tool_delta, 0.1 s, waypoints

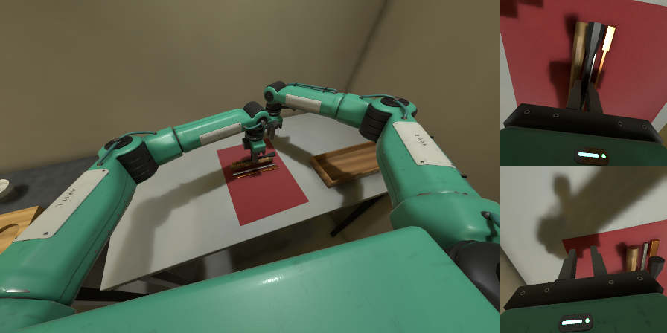R 97 523 634, -1 100 -1, 31 -1 -95, 25. L 17 520 477, 0 100 0, 31 0 -95, 10. Base. Head -13 50. Camera 583, 0 77 64, 100 0 0

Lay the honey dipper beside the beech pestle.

R501500501500500500500 L498521520500500500497 B500499500 E498500
